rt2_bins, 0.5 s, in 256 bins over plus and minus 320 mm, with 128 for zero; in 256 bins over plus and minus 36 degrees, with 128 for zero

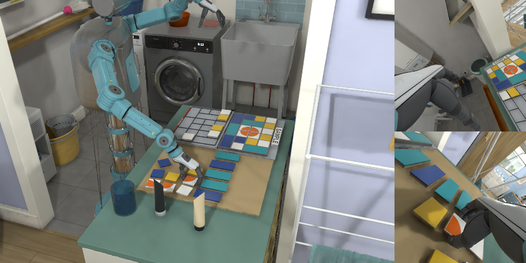R 458 -615 25, 0 0 -100, 93 -36 0, 49, tips 15 16 124, 21 80 125, 4 80 125. L 538 62 497, 0 0 -100, -100 0 0, 96, tips 15 12 123, 21 -106 124, 4 -106 125. Base. Camera 550 -1942 1084, -4 85 -52, 100 4 -1

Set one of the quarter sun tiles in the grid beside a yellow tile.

0 129 140 142 126 124 130 166 128 129 128 128 127 128 128 127 128 128 128 128 128 128 128 0 128 128 128 128 128 128 128 128 128 128 128 128
